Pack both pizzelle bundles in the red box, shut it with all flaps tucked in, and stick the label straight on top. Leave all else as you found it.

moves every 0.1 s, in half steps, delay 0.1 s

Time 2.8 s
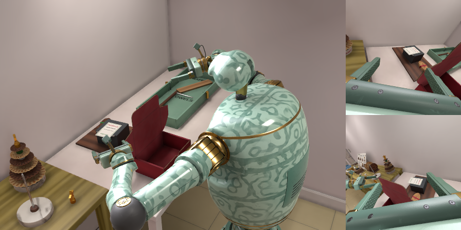C532 R487671602403521485485503599110e588702643 L427711531459530586589494545110e463678414

hold
R503494499 L501494498
R503482497e498490495 L503482499e503486499
R503466497e500478489 L503466499e503474499
R503452497e501464487 L503452499501500503500e503466497
R503446497502500501500e500458489 L503444499e506466496
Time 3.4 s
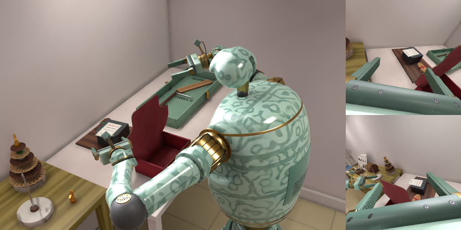C532 R488663601403521485485502599110e588698641 L427703531458529586589495545110e464673414

R500446500e499456491 L500446500e506468496
R500452500e502458490 L500452500e505472498
R500456500e504460491 L501458498e505474498
R502458501e505462491 L500458500e503474499
R502464501e505464491 L502462501e503476499
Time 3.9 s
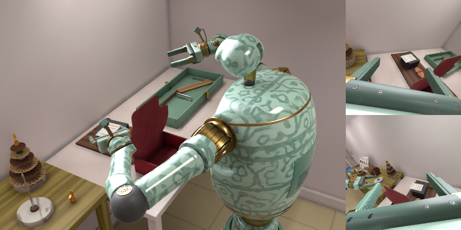C532 R488651601403521485485502599110e588686639 L427690531458529586589495545110e465665413

R500464500e504464491 L500460500e503476499
R500462500498500499500e502464490 L500464500e503474499
R499462502e504462491 L500464500e502472501
R499472502e508468490 L500470500498500499500e502476501
R497488501e505484491 L500486500499500497500e501486503
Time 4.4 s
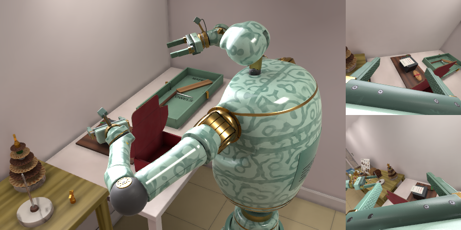C532 R488642601403521485485503599110e590677637 L427682531459530586589495545110e466659413

L500498500e500492500
hold
hold
hold
hold
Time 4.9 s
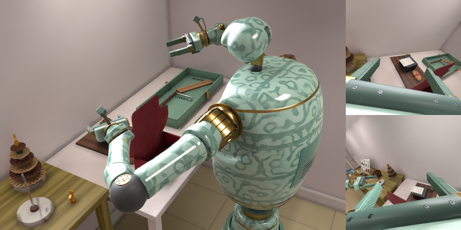C532 R487642601403521485485503599110e590676636 L427682531459530586589494545110e466658413

hold
R501498498498498499500
R502498494496496500500
R502496490491494501500
R502496488487492501500e505506498
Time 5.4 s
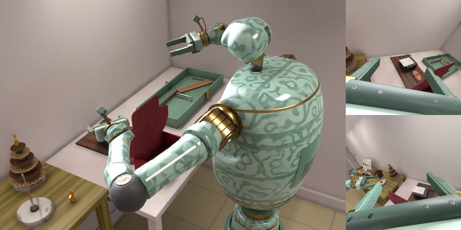C532 R487642600404520482482506598110e590677636 L427682531459530586589494545110e466658413

R503496486484488502500e508506497
R506492485481486504500e508508497
R507488483476486506500e506512496
R507484483472484506500e506514496
R508480486467482507500e507514494 L500498500
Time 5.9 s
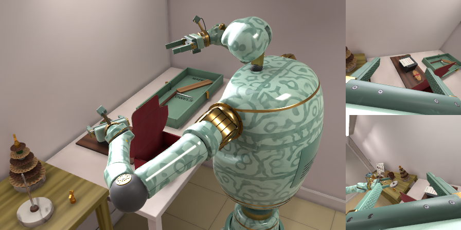C532 R489640596407512466470524592110e592680635 L427682531459530586589494545110e466658413

R511472489462482509500e508516495
R515466495458484509500e509518493
R515460506454486512500e510520491
R515454517449486515500e511520489
R518450531445488515500e513522490
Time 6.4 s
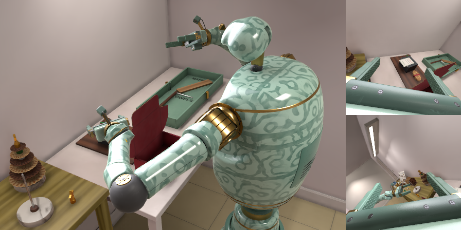C532 R492629597414483453452557567110e594684633 L427682531459530586589494545110e466657413

R521448547440490515500e513522490
R520450564434494515500e515524489
R519454583430498516500e516524487
R520462602428502515500e517524485
R521476622424506513500e517524485
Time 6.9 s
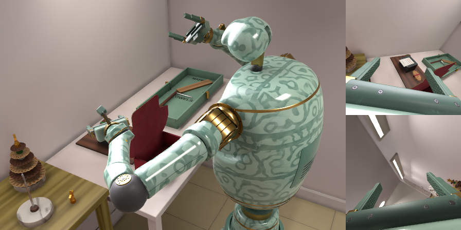C532 R497618616419450469442577526110e598690630 L427682531459530586589494545110e466657413

R524494638420508512500e519526484
R524518649417512509500
R525540658415514503500
R526566658414516501500e522522483
R530590653413516498500e521524480
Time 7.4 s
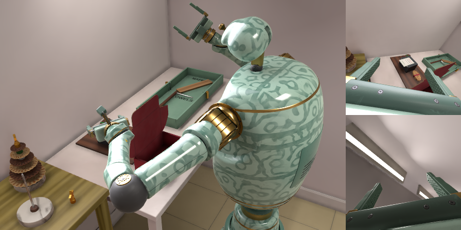C532 R503624656422442522438573472110e604696626 L427682531459530586589494545110e466658413

R531618645412516494500e521522480
R537638630414518490500e522520481
R542654613415518486500e524518482
R551664595417518481500e525512484
R561670575422516474500e529508486
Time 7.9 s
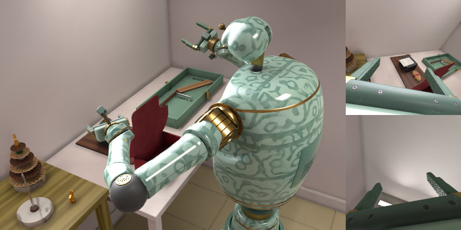C532 R513662689425487565437542435110e611700621 L427682531459530586589494545110e466658413

R573670554427514467500e530504488
R583660534431512462500e531498493
R594644517438508456500e531490497
R602620503447502454500e532486502
R606596492454496452500e531482503
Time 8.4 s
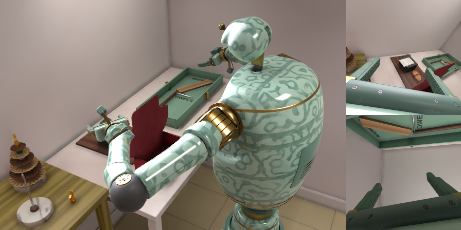C532 R536702698438551560441522422110e620700619 L427682531459530586589494545110e466658413

R605572485462490455500e528478506
R599550476467486459500e526476506
R595536470470482462500e523476507
R587524469474480468500e521476508
R579516468477478472500e521478508
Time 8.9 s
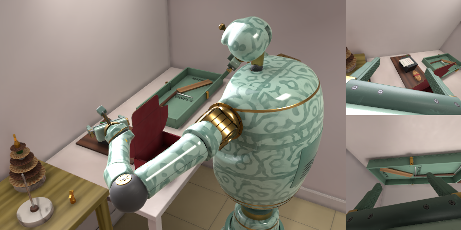C532 R565717691458586530462513408110e627694620 L427682531459530586589494545110e466658413

R572506470480476475500e517478507
R567500472480476479500e515478506
R561494476485476483500e513480505
R554494478488478487500e513484505
R544492481490480487500e511484504
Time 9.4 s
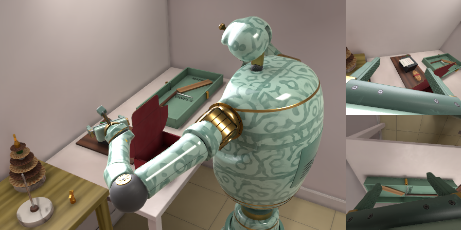C532 R580717685468594511482505402110e632690620 L427682531459530586589494545110e466658413

R538490485491482490500e509486505
R532490489495484492500e507488505
R524492492496488494500e506490502
R517494494495490496500e504492501
R513498494497494497500
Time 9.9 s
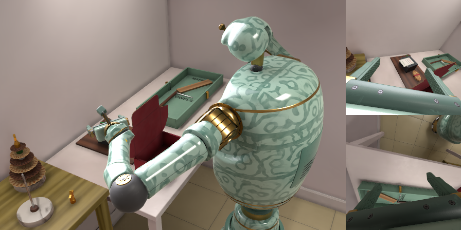C532 R588715682473596501496500400110e633687621 L427682531459530586589494545110e466658413

hold
hold
R500498500
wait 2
B500499502
B499498507
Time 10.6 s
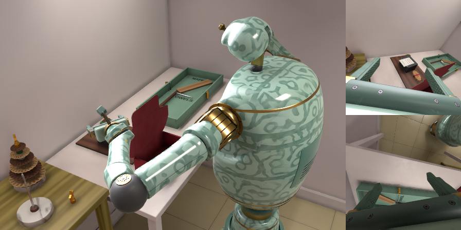C532 R588714682474597501497500400110e634687622 L427682531459530586589494545110e466658413

B499495514
B498492522
B498489529
B497486537
B497483544
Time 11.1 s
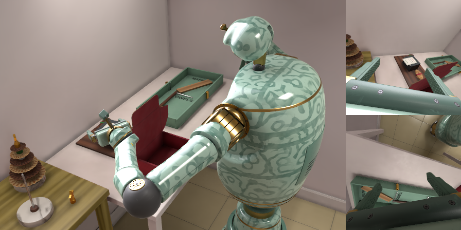C532 R576714686474597498506500400110e627687630 L429682521451530582585494553110e478658407

B496481550
B496479556
B496477561
B495476566
B495474571
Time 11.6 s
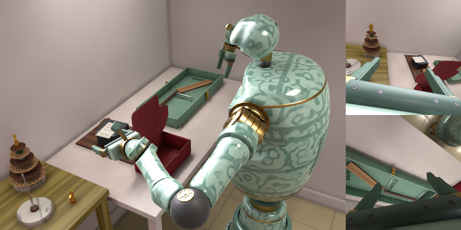C532 R542715692476597492530500405110e607686647 L439682496433530568570494572110e510658398

B495472575
B495471578
B495469581
B495469583
B495468585
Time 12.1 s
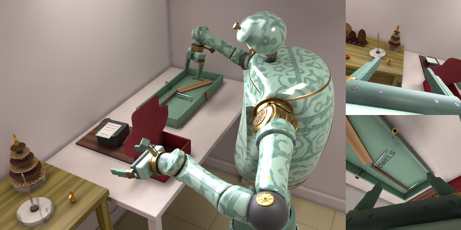C532 R504714688478597486554500416110e576686664 L457682472417530547548494587110e555658397

B495468585
B495468585
B495469583
B495469583
B495470581
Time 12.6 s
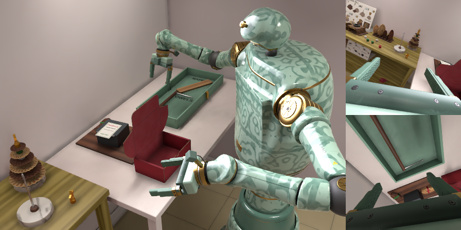C532 R462714671484597480578500437110e538686670 L485682451407530519518494598110e602658411

B495472577
B495473574
B495474569
B495475565
B496478559
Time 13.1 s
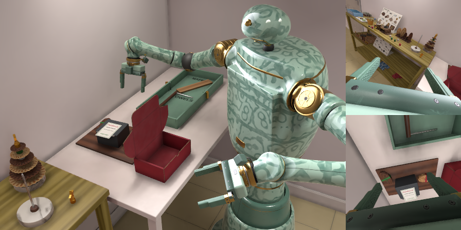C532 R433715647490597476592500460110e506686666 L513682441405530494492494599110e637658433

B496480554
B496482548
B497485541
B498487534
B498490527
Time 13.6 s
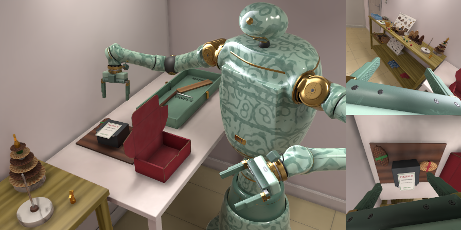C532 R418715628494597475597500476110e486686659 L531682438407530478475494597110e655658452

B498493520
B499496512
hold
hold
hold
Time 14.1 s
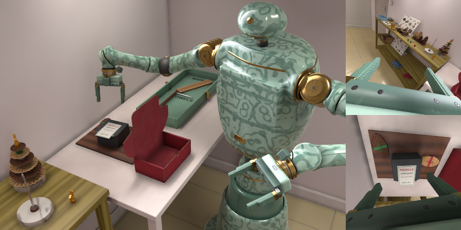C532 R414715622495597475598500480110e482687657 L536682438408530474471494595110e659658456

hold
R498502506500500500473
R478520530
R455540555
R445550569
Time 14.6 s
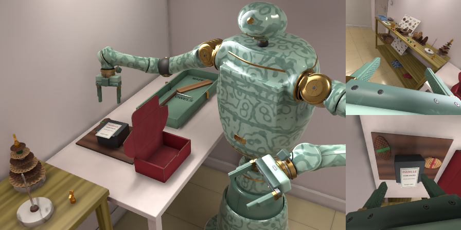C532 R410719629495597475598500480083e480687654 L536682438408530474471494595110e659658456

R449552566
R463556550
R479556531
R490536515501500503500
hold
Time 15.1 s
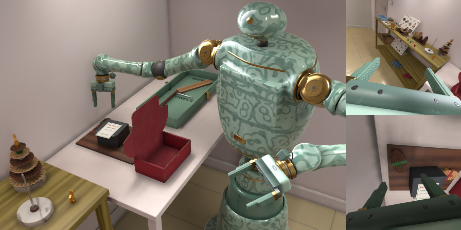C532 R401732640495596474598500480083e475687648 L536682438408530474471494595110e659658456

hold
hold
hold
R496536499
R493570497
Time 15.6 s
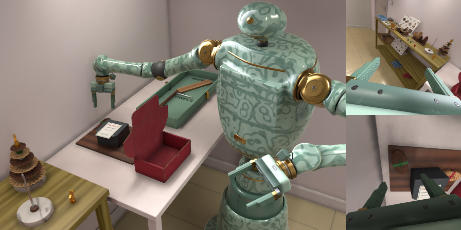C532 R400737640495597475598500480083e475688647 L536682438408530474471494595110e659658456

R493584495
R496578499
R500566500
R500552500500500500497
R500540500
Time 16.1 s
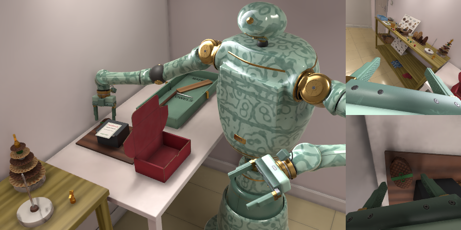C532 R399754640495596474598500480080e472689640 L536682438408530474471494595110e659658456

R500528500502500501497
R500516500
R500504500500500500497
R500500500
R500498500500500500497
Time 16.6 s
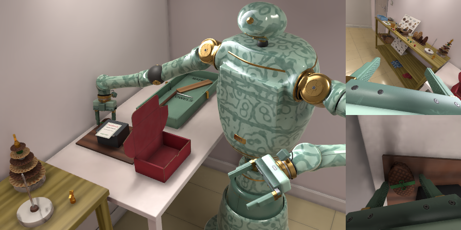C532 R399758639495597474598500480071e471688638 L536682438408530474471494595110e659658456

hold
R500500500500500500497
R500500500
R500498500500500500497
hold
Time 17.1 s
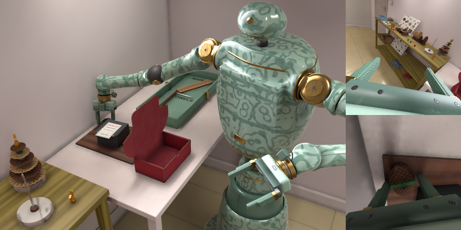C532 R399758639495597475598500481065e471688638 L536682438408530474471494595110e659658456

R502500501500500500497
hold
R500500500500500500497
R500498500
R500498500499500502497
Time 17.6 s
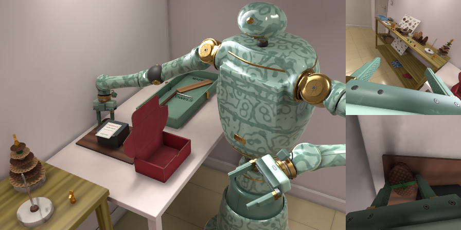C532 R399758639495597475598500481059e471688638 L536682438408530474471494595110e659658456

hold
R502500501500500500497
hold
hold
R500500500500500500497
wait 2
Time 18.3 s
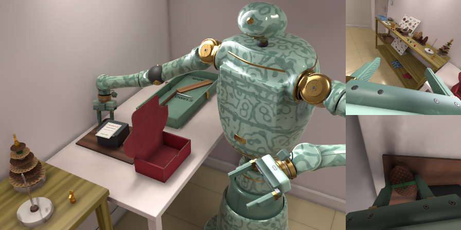C532 R399758639495597474598500481053e471688639 L536682438408530474471494595110e659658456

R500480500
R502456501
R505424504
R509400505
R516390498
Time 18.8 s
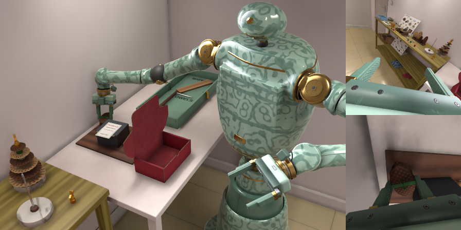C532 R401740640494597475598501480053e475690645 L536682438408530474471494595110e659658456

R524394483e515498527
R532406461
R541422439
R550444421
R554462411
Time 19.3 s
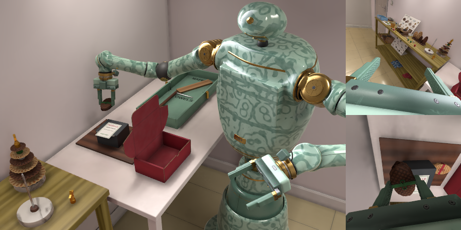C532 R410721628494597475598501480053e481690653 L536682438408530474471494595110e659658456

R556474406
R553478409e505498508
R533486442
R513494477
hold
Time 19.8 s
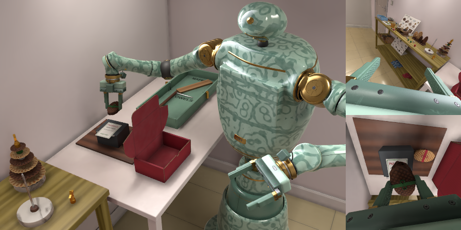C532 R420716610494597475598501481053e483690655 L536682438408530474471494595110e659658456

hold
B499500499
B493499490
B481498474
B468497456
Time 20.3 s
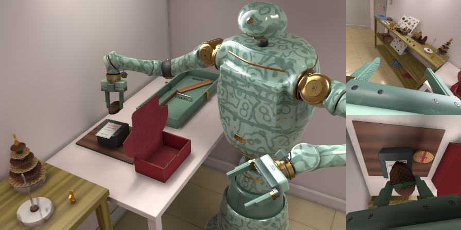C532 R423717618494597475597500477053e488690661 L533683442407530477474494596110e657658457

B459496444
B455496438
B456497440
B462497448
B473498462
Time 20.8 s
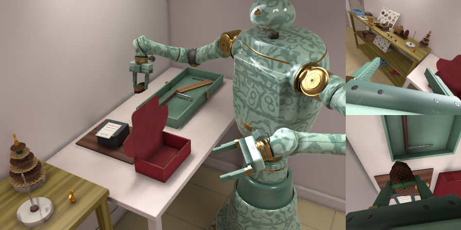C532 R455716670488596476590500456053e524690695 L523682474405530498496494600110e646658459

B486499480
hold
hold
hold
hold
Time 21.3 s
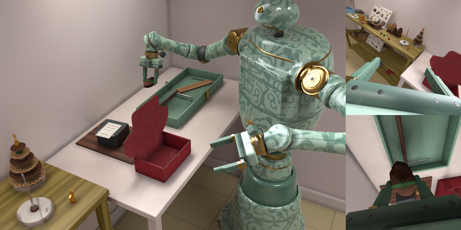C532 R458717673488597477589500454053e531690699 L522682476405530500498494600110e645658460

hold
hold
hold
hold
hold
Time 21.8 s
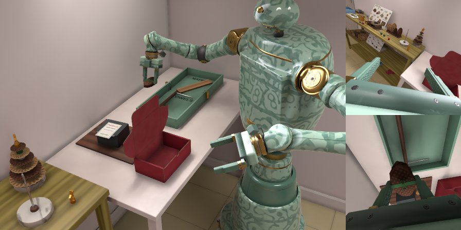C532 R458717674488596477589500454053e531690700 L522682476405530500498494600110e645658460

R510470487
R519444467498500499500
R534438440493496497500
R547450417487494495500e498468516
R554462405486496492500e497482507
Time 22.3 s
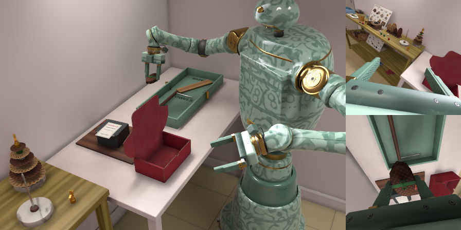C532 R465706662490596472590496456053e531682704 L522682476405530500498494600110e645658460

R556472400488498493500e495488502
R557480398487500495500e492492499
R556484400489502496500e489496496
R557488398489504496500e483498489
R553492396491504496500e475502482
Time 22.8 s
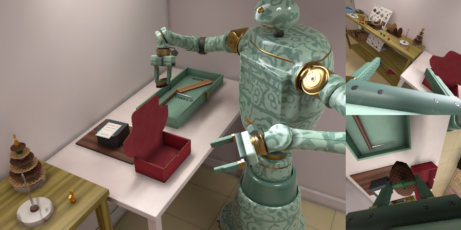C532 R480701635494593463589488456053e528680704 L522682476405530500498494600110e645658460

R550496395492506499500e467508474
R546500393492510499500e460516461
R542506392494512500500e454530448
R536512390495514502500e450540429
R528520391494514504500e452548413
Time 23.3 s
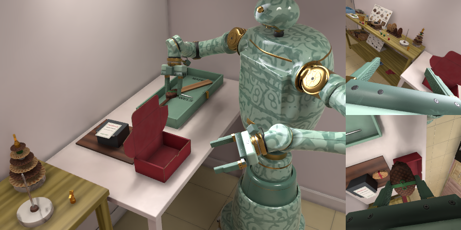C532 R492703605489591459584486447053e517685691 L522682476405530500498494600110e645658460

R519528391496516505500e460552403
R505540394498520506500e472556397
R492550398500522506500e487558396
R481560407499524508500e502560402
R471566416500524511500e514558409
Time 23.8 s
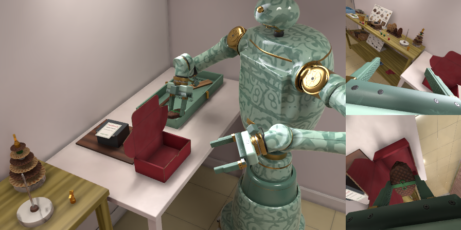C532 R491714581479590461574489434053e511700665 L522682476405530500498494600110e645658460

R463574425502526511500e523554419
R454580435504530512500e529546425
R448582447503532514500
R446578457504530517500
R464550475502518511500
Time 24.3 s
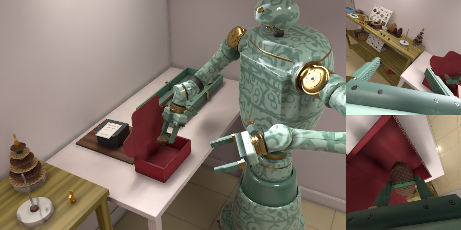C532 R479735565460588473555499416053e517710646 L522682476405530500498494600110e645658460

hold
hold
hold
R493528497511500489500
R486558492521502478500
